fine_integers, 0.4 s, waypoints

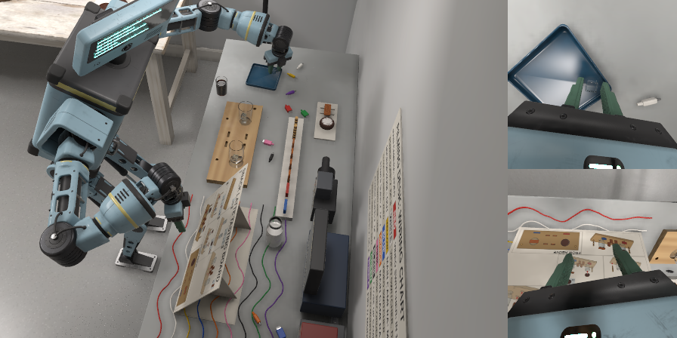R 383 -365 181, 13 3 -99, -25 97 0, 72. L 571 519 24, -12 17 -98, 82 57 0, 32. Base. Camera 688 -1107 1492, -7 59 -80, 99 15 2
38335,-36532,18094,-3839,29870,205,7196,57051,51943,2385,-13710,-26083,-1408,3221,0,0,0

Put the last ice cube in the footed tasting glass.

38342,-36545,18087,-3838,29865,200,7196,57036,51918,2304,-13711,-26096,-1443,1848,-2,0,0
